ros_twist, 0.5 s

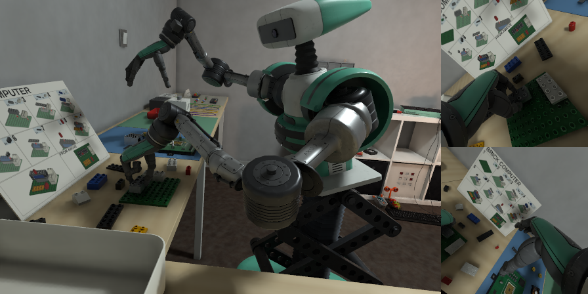R 560 -144 280, 0 0 -100, 100 0 0, 96, tips 15 -12 123, 21 106 124, 4 106 125, -13 107 122, -28 104 102. L 570 61 36, -1 -1 -100, -97 23 0, 14, tips 15 -27 124, 15 -67 125, 7 -45 62, -10 -43 56, -22 -42 51. Base. Camera 464 778 379, -15 -94 -31, -99 14 6

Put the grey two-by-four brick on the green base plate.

right_twist: {linear: {x: 0.000, y: 0.000, z: 0.000}, angular: {x: 0.00, y: 0.00, z: 0.00}}
right_gripper: {position: 0.096}
right_thumb: {thumb_x: 0.000, thumb_y: 0.000, thumb_z: 0.000}
right_index: {index_x: 0.000, index_y: 0.000, index_z: 0.000}
right_middle: {middle_x: 0.000, middle_y: 0.000, middle_z: 0.000}
right_ring: {ring_x: 0.000, ring_y: 0.000, ring_z: 0.000}
right_little: {little_x: 0.000, little_y: 0.000, little_z: 0.000}
left_twist: {linear: {x: 0.001, y: 0.000, z: -0.011}, angular: {x: 0.00, y: 0.00, z: 0.00}}
left_gripper: {position: 0.000}
left_thumb: {thumb_x: 0.000, thumb_y: 0.000, thumb_z: 0.000}
left_index: {index_x: 0.000, index_y: 0.000, index_z: 0.000}
left_middle: {middle_x: 0.000, middle_y: 0.000, middle_z: 0.000}
left_ring: {ring_x: 0.000, ring_y: 0.000, ring_z: 0.000}
left_little: {little_x: 0.000, little_y: 0.000, little_z: 0.000}
cmd_vel: {linear: {x: 0.000, y: 0.000}, angular: {z: 0.000}}
